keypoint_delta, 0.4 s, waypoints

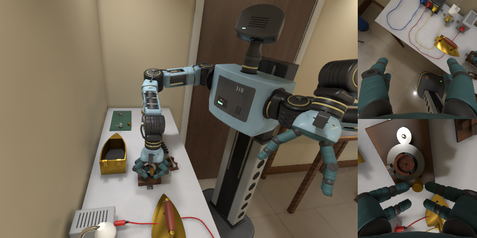R -56 544 540, 0 99 -13, 100 0 -2, 24, tips 19 -20 108, 19 20 109, -19 19 109, -19 -19 108. L 279 266 316, -32 90 -30, -74 -4 68, 112, tips 19 66 131, 19 -66 131, -19 -66 131, -19 66 131. Base. Camera 583, 4 46 89, 100 -10 0

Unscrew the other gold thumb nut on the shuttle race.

R496500502496500554450500479t500500500i500500500m500499500r500500500 L500500500 B500500500
